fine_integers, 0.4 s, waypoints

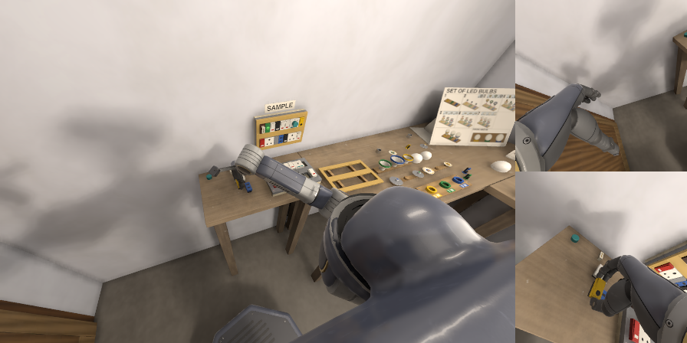R 526 -250 66, 0 0 -100, 97 -25 0, 39, tips 15 19 124, 24 73 125, 6 73 125, -10 41 57, -21 41 52. L 390 322 314, 0 0 -100, -100 0 0, 96, tips 15 12 123, 21 -106 124, 4 -106 125, -13 -107 122, -28 -104 102. Base. Head -35 45. Camera 100 -46 586, 58 -40 -70, -57 -82 0
52640,-25006,6609,24829,19184,0,3892,1511,1916,12413,2363,7311,12503,599,7305,12507,-957,4083,5743,-2143,4064,5239,38958,32203,31435,22191,-22191,-17,9600,1508,1204,12307,2107,-10567,12423,401,-10621,12530,-1251,-10690,12154,-2811,-10438,10221,0,0,0,-6038,7780

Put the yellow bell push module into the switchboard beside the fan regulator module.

51599,-32489,8558,24937,19243,574,2391,1617,3649,12055,2267,6348,12318,642,6429,12225,-1058,4170,5667,-2140,4152,5058,38967,32190,31425,22198,-22200,-21,9600,1508,1204,12307,2107,-10567,12423,400,-10621,12530,-1251,-10690,12154,-2811,-10438,10221,-4,1,1,-6034,7780
